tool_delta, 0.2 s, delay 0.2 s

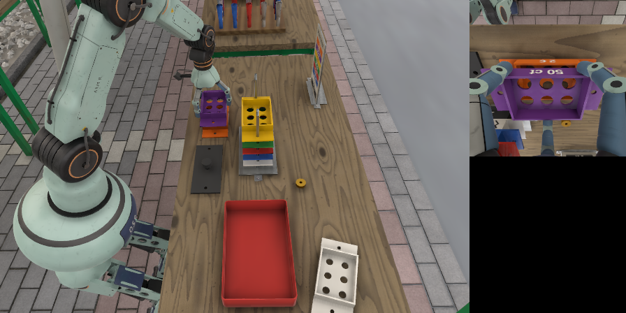R -131 749 954, 0 100 0, 51 0 86, 111, tips 0 -65 148, 52 25 148, -59 34 146. Base. Camera 823, -4 73 68, 100 5 0

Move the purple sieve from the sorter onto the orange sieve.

R500500507500500500485t500506501i488500500m517489502 B500500500
